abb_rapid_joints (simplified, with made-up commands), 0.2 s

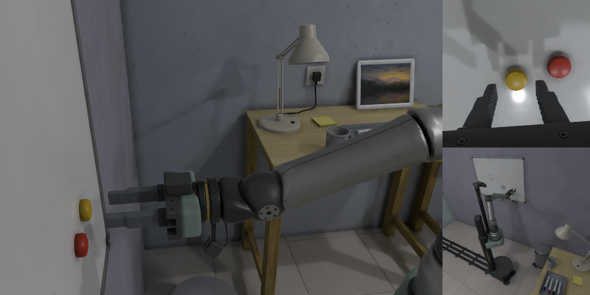R joints -99 22 -48 99 7 -23 9, 413 598 446, 64 77 0, -77 64 0, 46. Torso joints 487. Base. Camera -45 881 824, 59 -66 -47, -74 -67 1
MoveAbsJ [-99.3,21.9,-48.1,98.8,7.2,-23.1,9.3], v10, fine, tool0;
g_MoveTo 45.8;
Set_torso [486.9];
Set_base [0.0,0.0,0.0];

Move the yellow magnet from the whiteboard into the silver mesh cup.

MoveAbsJ [-95.7,24.1,-45.7,95.2,5.6,-21.9,11.7], v100, fine, tool0;
Set_base [-0.1,0.1,0.0];
